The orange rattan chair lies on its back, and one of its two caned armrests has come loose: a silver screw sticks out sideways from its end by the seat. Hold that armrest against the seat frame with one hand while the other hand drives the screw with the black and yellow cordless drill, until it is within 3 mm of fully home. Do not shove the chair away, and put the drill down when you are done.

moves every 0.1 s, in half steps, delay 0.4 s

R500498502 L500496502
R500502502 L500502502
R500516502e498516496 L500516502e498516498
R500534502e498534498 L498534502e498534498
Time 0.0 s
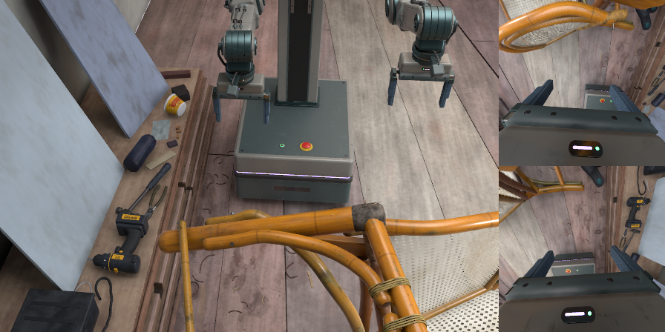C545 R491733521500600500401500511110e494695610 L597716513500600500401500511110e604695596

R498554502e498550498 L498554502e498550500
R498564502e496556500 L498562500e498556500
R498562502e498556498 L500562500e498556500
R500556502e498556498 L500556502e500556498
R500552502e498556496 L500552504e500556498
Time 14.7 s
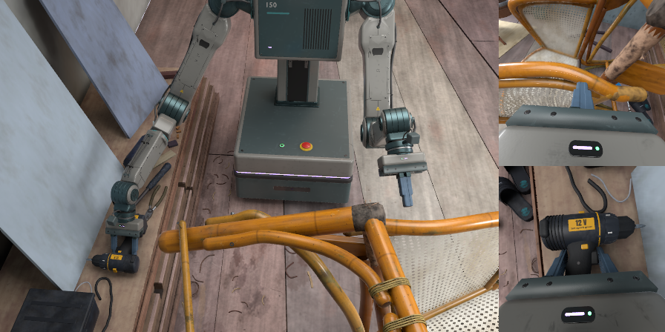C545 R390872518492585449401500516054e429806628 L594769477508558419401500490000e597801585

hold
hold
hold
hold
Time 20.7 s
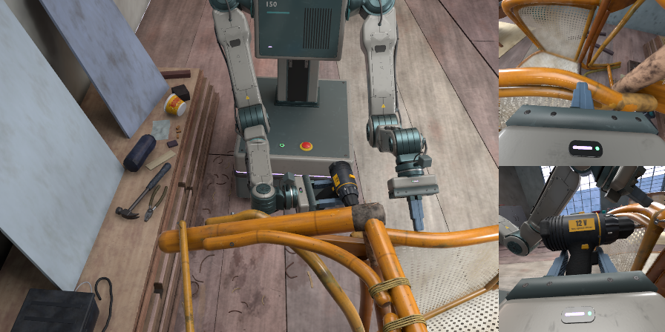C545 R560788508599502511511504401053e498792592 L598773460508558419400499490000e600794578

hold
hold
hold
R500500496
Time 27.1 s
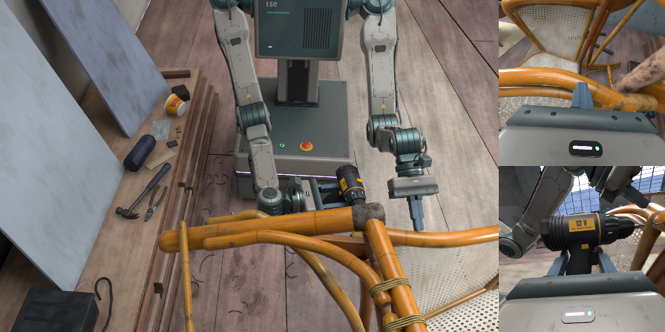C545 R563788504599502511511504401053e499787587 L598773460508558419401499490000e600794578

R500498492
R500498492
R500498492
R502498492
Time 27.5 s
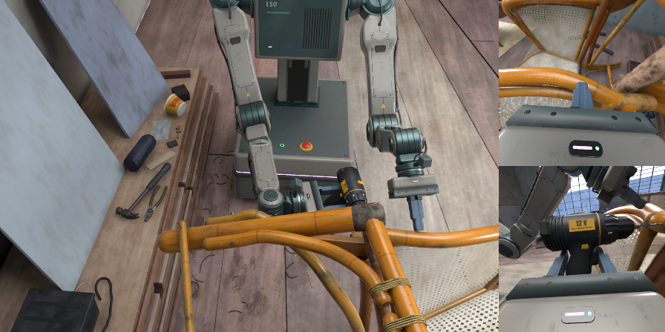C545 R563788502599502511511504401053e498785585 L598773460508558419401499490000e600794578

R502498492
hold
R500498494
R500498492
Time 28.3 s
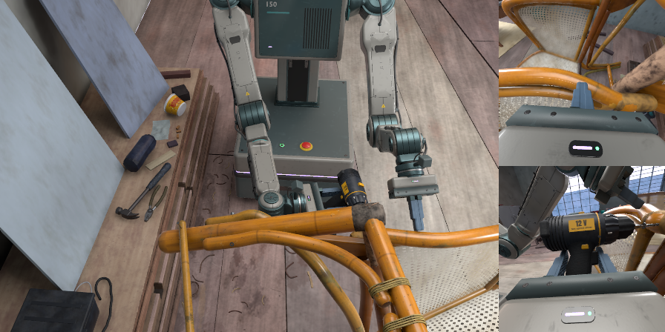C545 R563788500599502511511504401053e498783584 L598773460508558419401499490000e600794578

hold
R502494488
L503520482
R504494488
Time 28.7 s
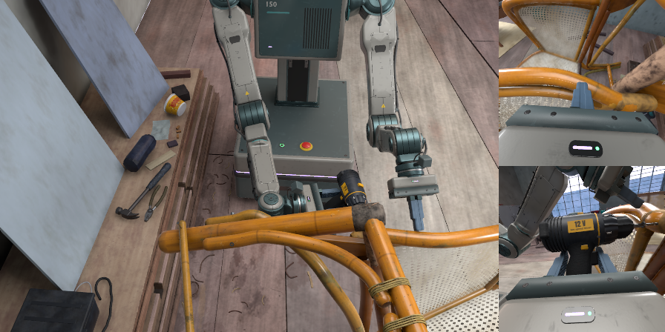C545 R563788500599502511511504401053e498782583 L598772460508558419401499490000e600794578

R505494486
hold
R504494488
R502494488
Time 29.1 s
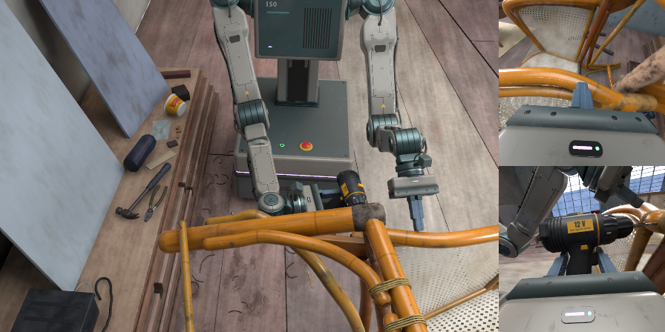C545 R563788499599502512511504401053e497781582 L598772460508558419401499490000e600794578

R502494488
R502494488
R502494488
R505494486500502498500
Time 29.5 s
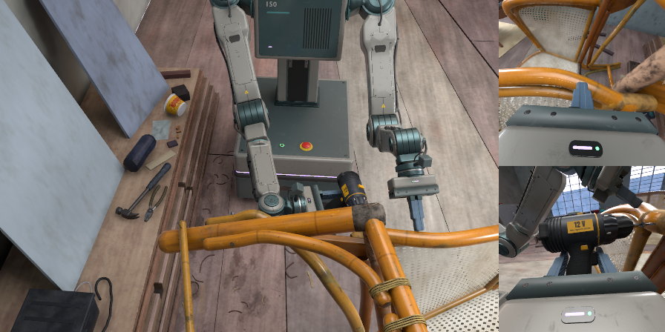C545 R564788498599503511511504401053e497779581 L598772460508558419401499490000e600794578

hold
R504492488
R504492490
R502492488
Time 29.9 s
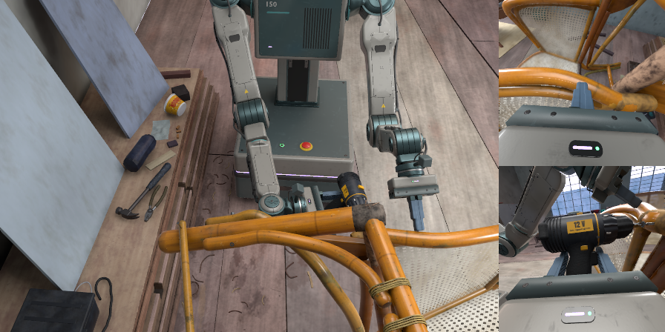C545 R564788498599503512511503401053e497778580 L598772460508557419401499490000e600794578

R502492488
R502492488
R504492488
R504492488
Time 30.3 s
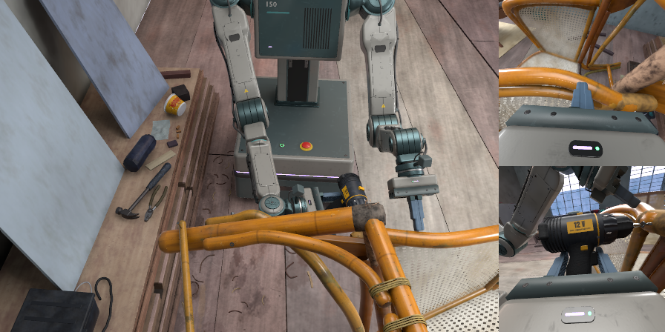C545 R564789497599503511511503401053e497777579 L598772460508558419401499490000e600794578

hold
R504492488
R504492490
R502492488
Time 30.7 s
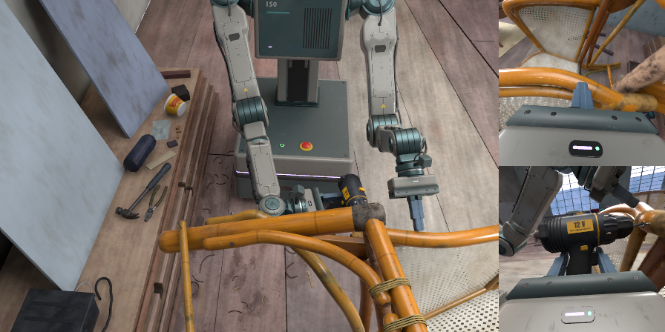C545 R564789496599504512511503401053e496775578 L598772460508557419401499490000e600794578

hold
R504492490
R504492490
R504492488
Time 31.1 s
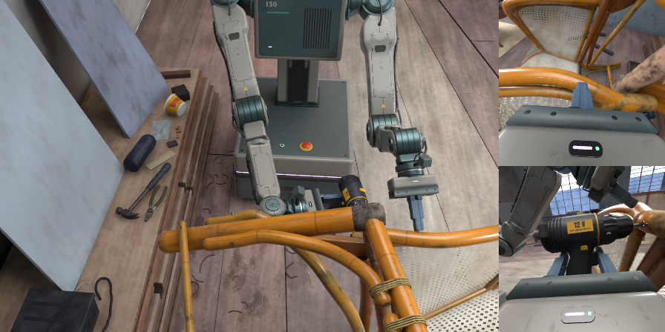C545 R564789495599504511511503401053e496773577 L598772460508558419401499490000e600794578

hold
R504492492
hold
R502492492
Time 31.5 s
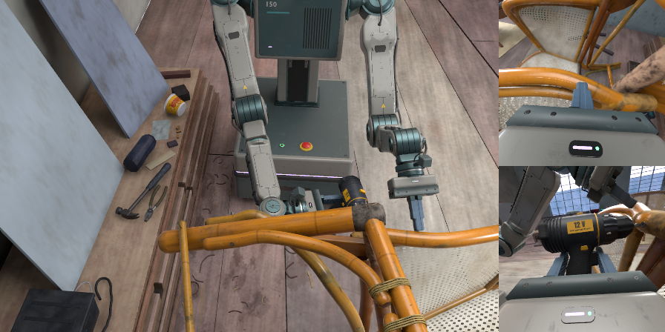C545 R564789494599504511511503401053e496771576 L598772460508558419401499490000e600794578

hold
hold
hold
hold
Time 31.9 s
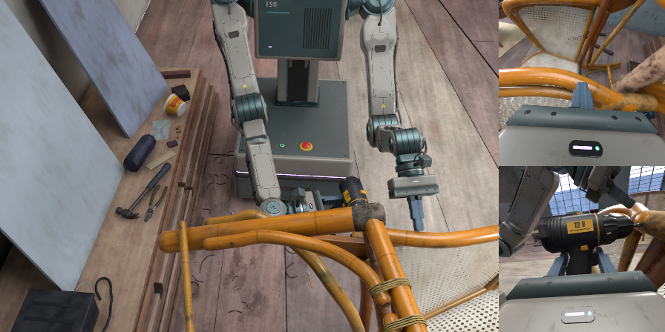C545 R564789494599504511511503401053e496768575 L598772460508558419401499490000e600794578

hold
hold
hold
R512486508507496486500
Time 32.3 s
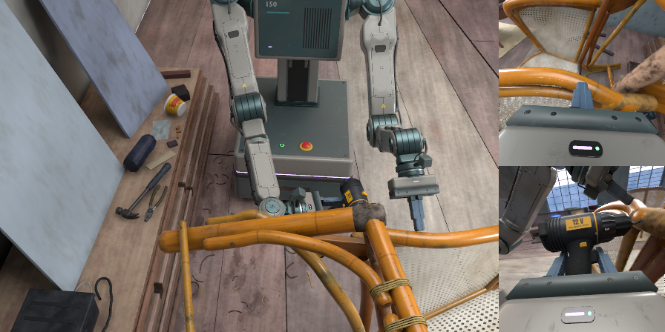C545 R563790492599508509509503400054e495769575 L598772460508557418401499490000e600793577

R510488508504498488500
R506492510504498492500
R504498512502500494500
R499500516
R493500520498500506500 L499520486
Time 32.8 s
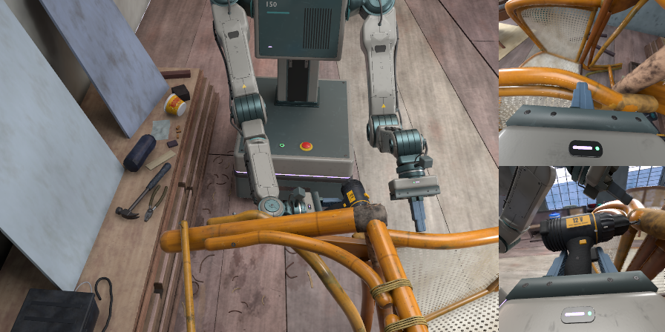C545 R563790492599510509509501400054e495769575 L599772460509557418401500489000e600794577

R493500526
R493498528
R495498526
R497496520
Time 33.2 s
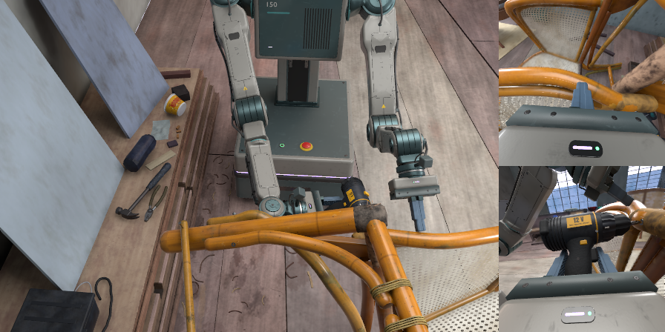C545 R564790493599507509509503400054e496773577 L598772460508557418401500489000e600794578

R497496514
hold
L497520486
hold
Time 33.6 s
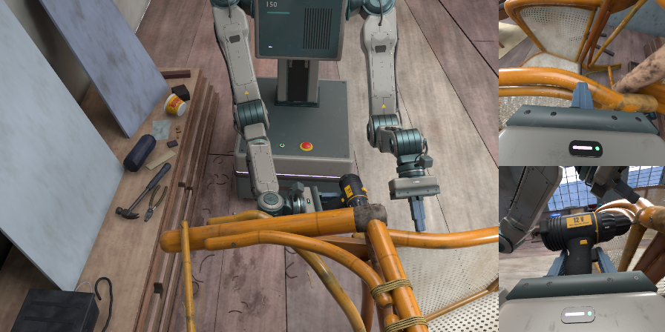C545 R562790497599509509509502400053e497781582 L598772460508557418401500489000e600794578

hold
hold
hold
hold
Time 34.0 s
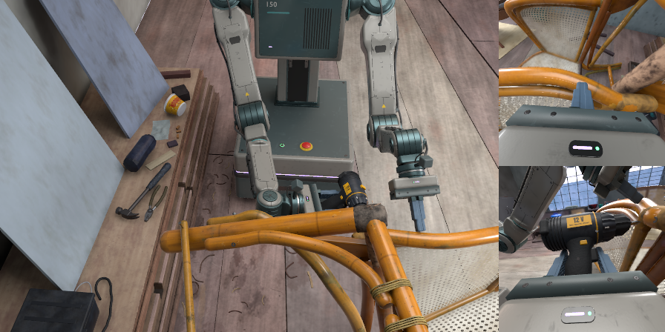C545 R562790499599509509509502400053e497783584 L598772460508557418401500489000e600794578

hold
hold
hold
hold
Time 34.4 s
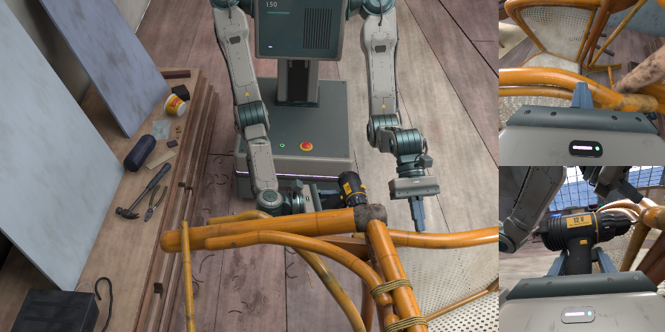C545 R562790499599509509509502400053e497783584 L598772460509557418401500489000e600794578

hold
hold
hold
hold
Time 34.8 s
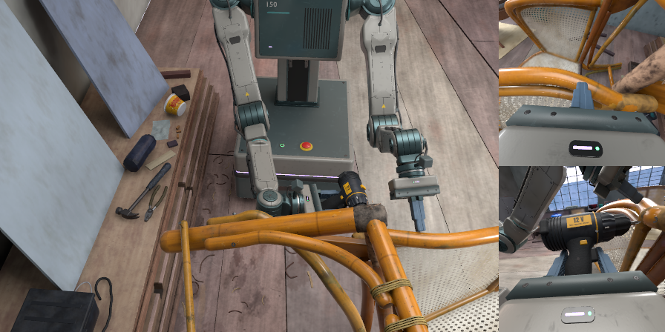C545 R562790499599509509509502400053e497783584 L598772460509557418401500489000e600794578

hold
hold
hold
hold
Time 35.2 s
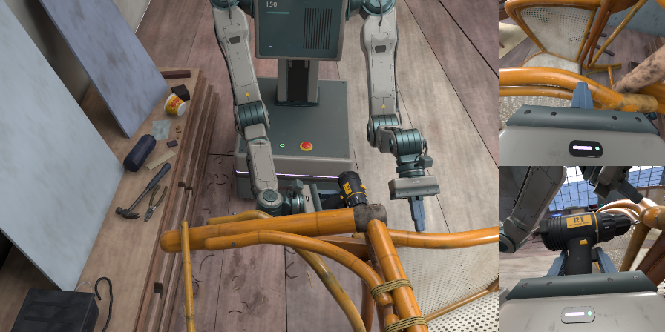C545 R562790499599509509509502400053e497783584 L598772460509557418401500489000e600794578

hold
hold
hold
hold
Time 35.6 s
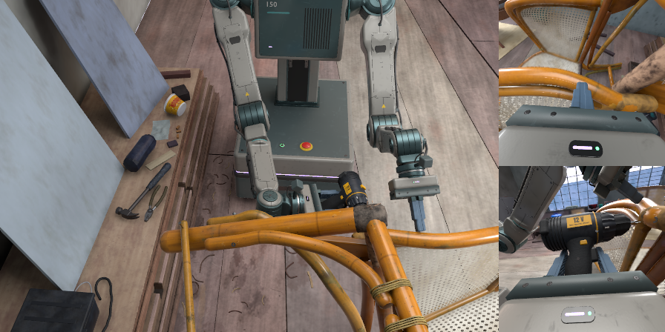C545 R562790499599509509509502400053e497783584 L598772460509557418401500489000e600794578

hold
hold
hold
hold
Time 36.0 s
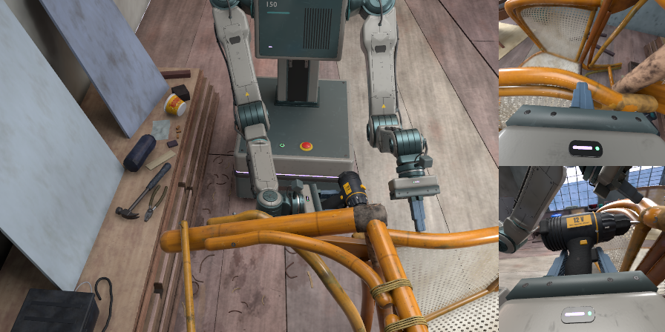C545 R562790499599509509509502400053e497783584 L598772460509557418401500489000e600794578

hold
R492498500 L496518488
R484502501 L496516490
R468506503 L496514494
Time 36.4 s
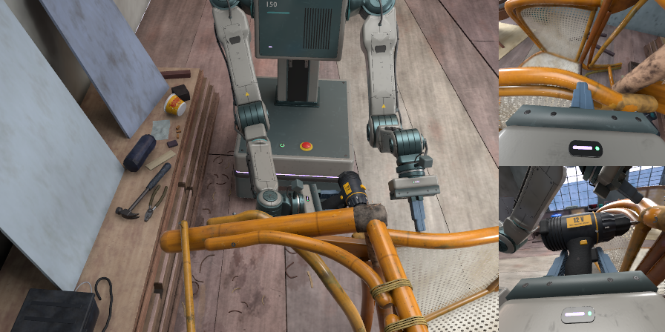C545 R562790499599509509509502400053e497783584 L598772460509557418401500489000e600794578

R452510506 L496508500
R427512511 L494502510
R409516518 L493494522
R391518526 L490482538
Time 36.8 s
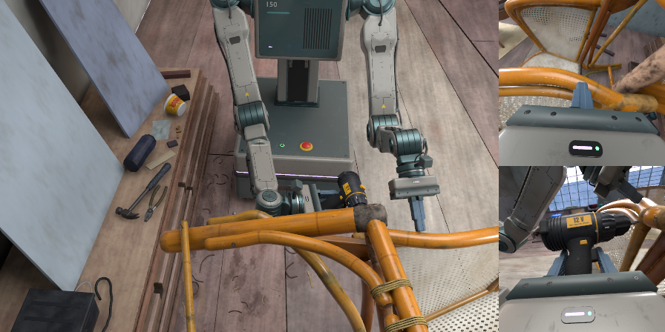C545 R561790499599509509509502400053e497784584 L598772460509557418401500489000e600794578

R379518529 L492466550
R369516533500504500500 L494450562
R364516535500508502500 L493448568
R363520532500516502500 L491448572
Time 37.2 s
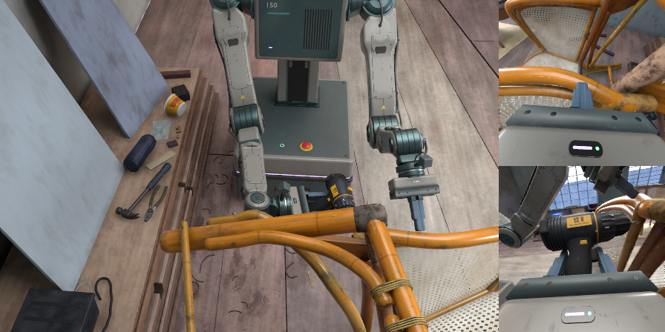C545 R552793500599509509509503400053e492788586 L598773461508557418401499489000e600794578

R363520528500522504500 L491446574
R365520524502532504500 L493446574
R365520520504540506500 L493446574
R367522519504544506500 L493450568
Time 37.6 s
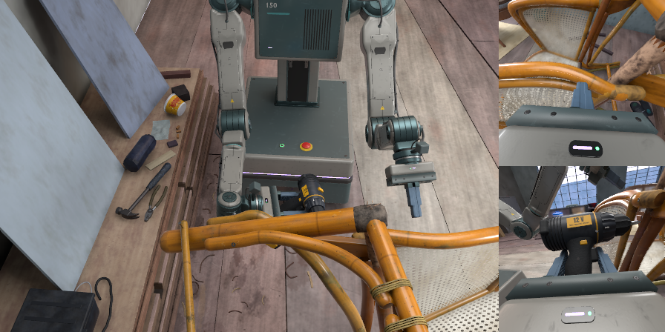C545 R532797505599509507507503400053e481795591 L597767469508557418401499490000e600796580

R367522517504548506500 L494456560
R367522517504548506500 L496466546
R365522516504550506500 L499476532
R363522516504550506500 L499484520
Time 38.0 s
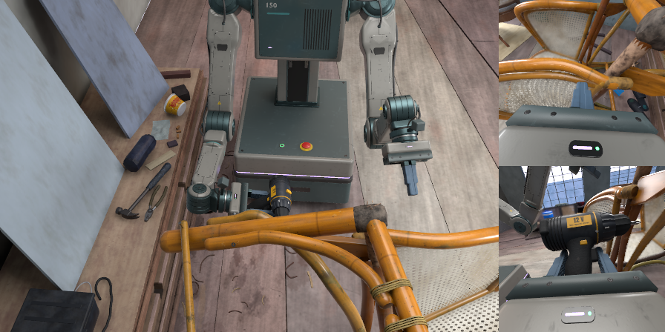C545 R511801509599511492492505400053e467804602 L596760480508557418401499490000e599798581

R363522516504550508500
R363522518504548508500
R363522518504548508500
R361522518504550508500
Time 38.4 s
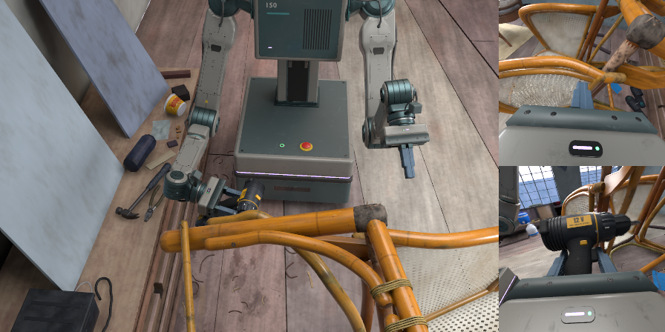C545 R490806511593515467466507406053e453811617 L595754488508557418401499490000e598798582

R359522518504550508500 L502496502
R359522520504550508500
R359522520504550508500
R359522520506550508500
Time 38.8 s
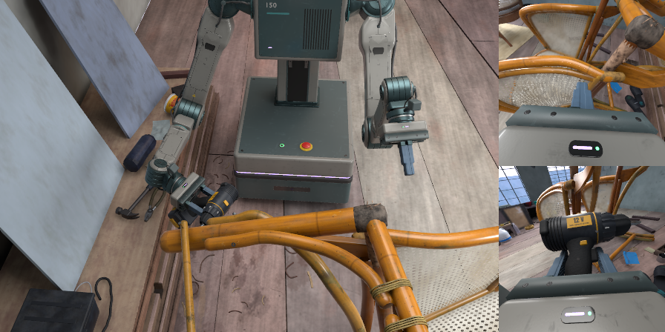C545 R468810513581519444442507419053e439813633 L595753489508557419401499490000e597798582

R357522520506550508500
R357522522506550508500
R359526522504550508500
R367534521506550508500
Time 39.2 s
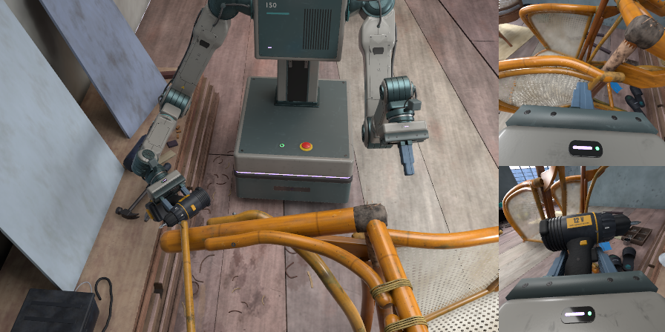C545 R446815516562523425422507438053e427811646 L595753489508557419401499490000e597798581

R377546517506548506500
R391562514508546506500
R404574508510546506500
R418588507512544504500
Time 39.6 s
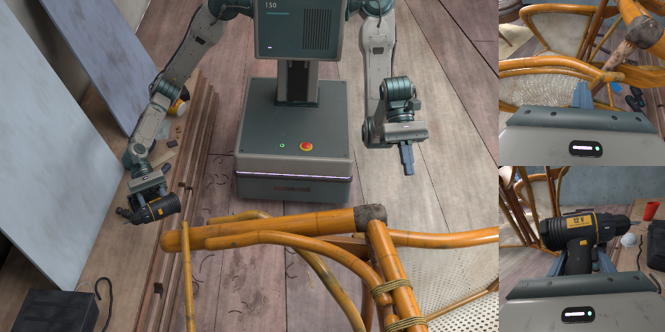C545 R424820519539527412408506461053e418806657 L595753489508557419401499490000e597798581

R430594503512542504500
R442596502514538503500
R452592500516534503500
R466586497518528501500
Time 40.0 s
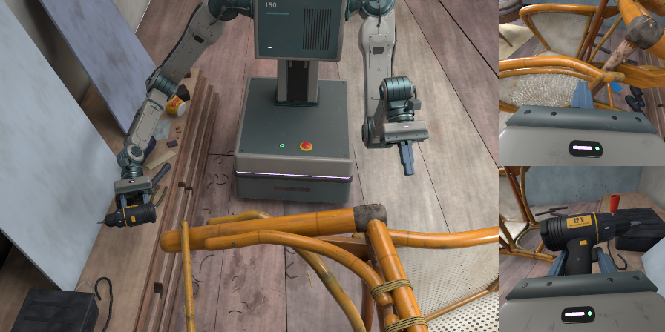C545 R406829521515531406401505486053e416805661 L595753489508557419401500490000e597798581

R476578493520524501500
R484572491524518501500
R490566490526514501500
R494558490528512499500
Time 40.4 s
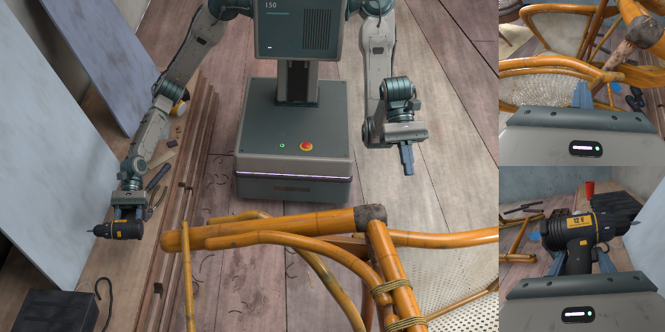C545 R396845521494538408400504508053e422809659 L594753489508557419401500490000e597798581

R496552490530508497500
R498544492532506497500
R498540492532504495500
R500534494528502497500
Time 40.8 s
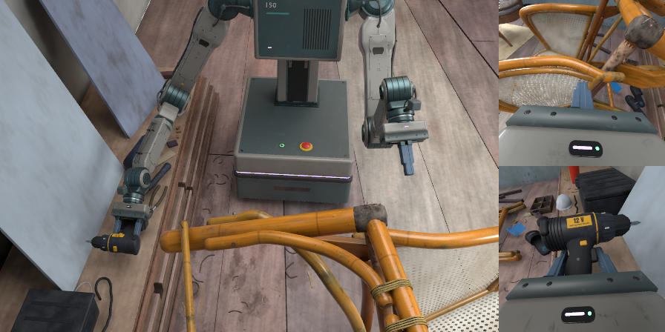C545 R392858520485549414402503519053e427812652 L595753489508557419401500490000e597798581

R498528494524502497500
R500518496516502499500
R500508496510502500500
R502500498504500500500
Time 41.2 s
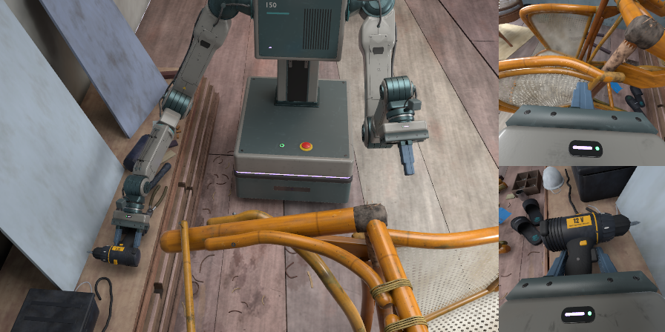C545 R392867518483564425403501523053e430812643 L595753489508557419401499490000e597798581

hold
hold
hold
hold
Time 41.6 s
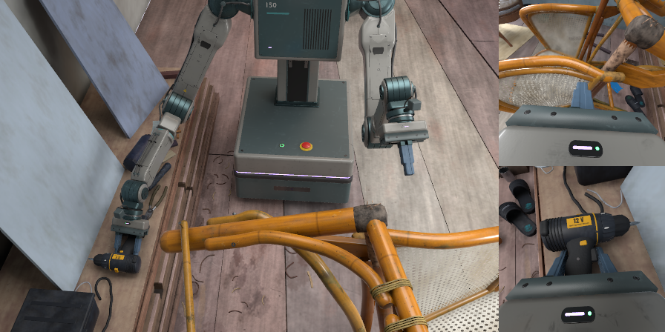C545 R392872517484573434403500524053e431811637 L595753489508557419401499490000e597798581

hold
hold
hold
hold
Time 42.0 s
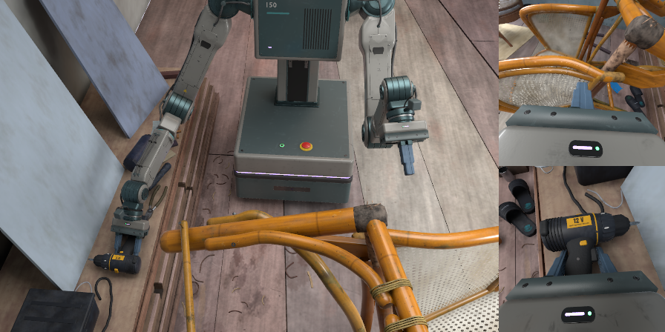C545 R392872517483573434403500524053e431810636 L595753489508557418401499490000e597798582

hold
hold
hold
hold
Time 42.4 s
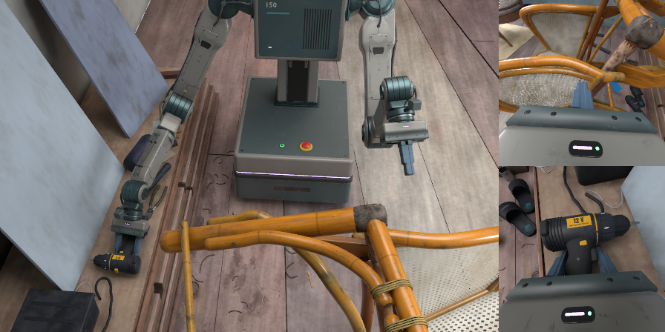C545 R392872517483573434403500524053e431810636 L595753489508557419401499490000e597798582

hold
hold
hold
hold
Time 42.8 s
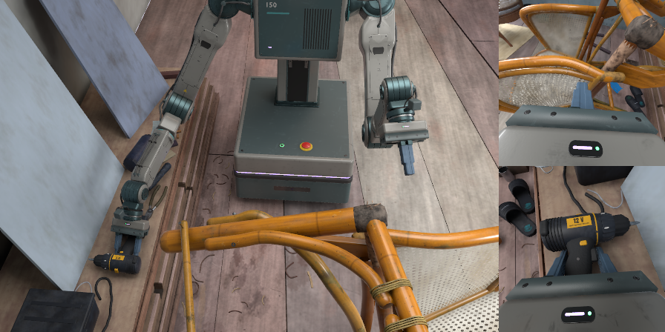C545 R392872517483573434403500524053e431810636 L595753489508557419401499490000e597798582

hold
hold
hold
hold
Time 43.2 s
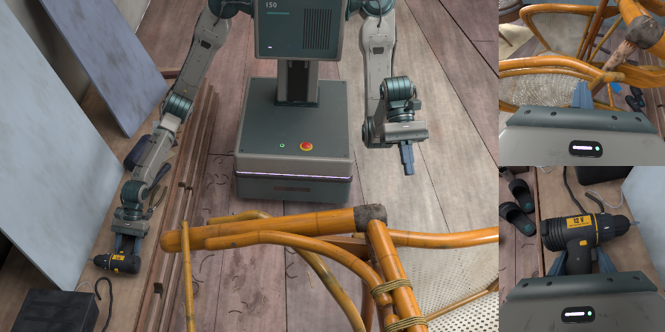C545 R392872517483573434403500524053e431810636 L595753489508557418401499490000e597798581

R500502500500500500535 L502498502500500500540
L502498502500500500540
L500498502500500500540
L500498500500500500540
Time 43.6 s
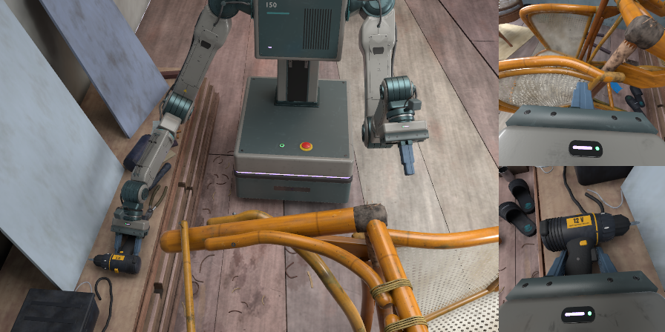C545 R392872517483573434403500524053e431810636 L595753489508557418401499490000e597798581

L500498500500500500540
L502496500500500500540
L502498500500500500540
L500498502500500500530
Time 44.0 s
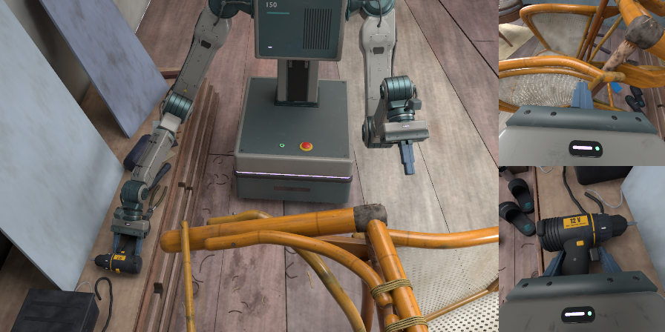C545 R392873517484573434403500524073e431810636 L595753489508557419401499490000e597798582

L500498502
hold
hold
hold
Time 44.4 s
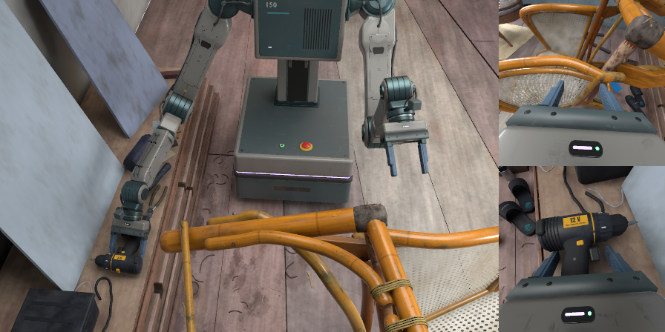C545 R392873517484573434403500524088e431810636 L595753489508557419401500490078e597798581

hold
R502492504
R504484512
R507468524
R509454536
R510438542
R510428546
